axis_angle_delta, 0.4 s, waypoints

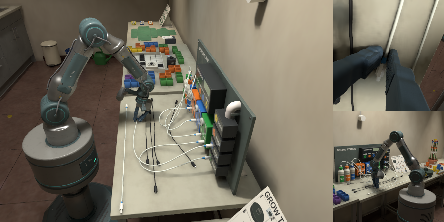R 315 290 12, -27 -7 -96, -93 -25 28, 12. Base. Camera 821 -759 849, -24 79 -56, 96 30 1

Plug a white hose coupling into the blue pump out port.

position: 4.8 -3.2 12.9; rotation: -0.04 -0.23 -0.97 23.7; gripper: 0.6
base: 0.0 0.0 0.0
